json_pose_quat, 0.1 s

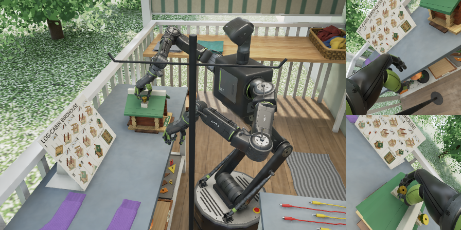R 487 -226 199, -2 1 -100, 97 -22 -2, 18, tips 14 30 124, 25 62 125, 7 65 125, -10 43 56, -22 41 51. L 463 132 131, 3 3 -100, -84 54 -1, 37, tips 15 -21 124, 24 -73 125, 7 -73 125, -10 -40 66, -21 -39 60. Base. Camera 881 1113 942, -33 -78 -53, -92 40 -3
{"right": {"position": [0.487, -0.226, 0.199], "rotation": [0.010, -0.782, -0.623, 0.003], "gripper": 0.018, "thumb": [0.014, 0.030, 0.124], "index": [0.025, 0.062, 0.125], "middle": [0.007, 0.065, 0.125], "ring": [-0.010, 0.043, 0.056], "little": [-0.022, 0.041, 0.051]}, "left": {"position": [0.463, 0.132, 0.131], "rotation": [0.018, -0.477, 0.879, 0.006], "gripper": 0.037, "thumb": [0.015, -0.021, 0.124], "index": [0.024, -0.073, 0.125], "middle": [0.007, -0.073, 0.125], "ring": [-0.010, -0.040, 0.066], "little": [-0.021, -0.039, 0.060]}, "base": [0.000, 0.000, 0.000]}

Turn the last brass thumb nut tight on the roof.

{"right": {"position": [0.488, -0.227, 0.198], "rotation": [0.006, -0.912, -0.410, 0.006], "gripper": 0.003, "thumb": [0.017, 0.050, 0.117], "index": [0.022, 0.052, 0.122], "middle": [0.006, 0.056, 0.122], "little": [-0.021, 0.041, 0.052]}, "left": {"position": [0.463, 0.133, 0.131], "ring": [-0.010, -0.040, 0.065]}}
